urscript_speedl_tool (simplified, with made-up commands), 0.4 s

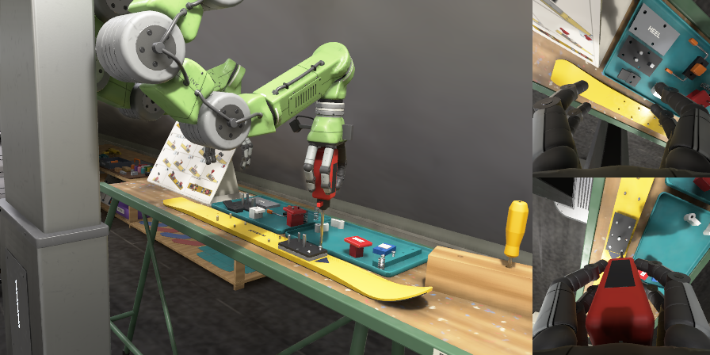R 135 215 986, 0 100 0, 49 0 87, 35, tips 18 -25 146, 18 25 146, -18 26 146, -18 -24 146. L -105 239 1378, 0 100 0, 94 0 -33, 94, tips 18 55 147, 18 -55 147, -18 -55 147, -18 55 147. Base. Camera 1249, 1 20 98, 100 -4 0

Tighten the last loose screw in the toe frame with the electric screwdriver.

right: speedl(in_tool([0.001, 0.001, 0.011, 0.00, 0.00, 0.00]), a=5)
right: rq_move(216)
right: set_thumb([0.000, 0.000, 0.000])
right: set_index([0.000, 0.000, 0.000])
right: set_middle([0.000, 0.000, 0.000])
right: set_ring([0.000, 0.000, 0.000])
left: speedl(in_tool([0.000, 0.000, 0.000, 0.00, 0.00, 0.00]), a=5)
left: rq_move(64)
left: set_thumb([0.000, 0.000, 0.000])
left: set_index([0.000, 0.000, 0.000])
left: set_middle([0.000, 0.000, 0.000])
left: set_ring([0.000, 0.000, 0.000])
set_base([0.000, 0.000, 0.000])
